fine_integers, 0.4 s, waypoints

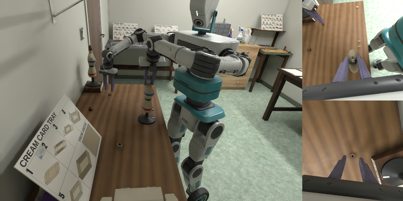R 425 -484 51, -1 0 -100, 60 -80 -1, 45. L 327 -79 253, -14 -37 -92, -94 34 1, 29. Base. Camera 821 744 667, -47 -74 -48, -86 50 7
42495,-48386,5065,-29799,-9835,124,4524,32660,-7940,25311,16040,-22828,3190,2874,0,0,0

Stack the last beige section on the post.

42524,-48390,5067,-29799,-9833,121,4524,32749,-7951,25303,16078,-22846,3240,4774,-9,-4,-3
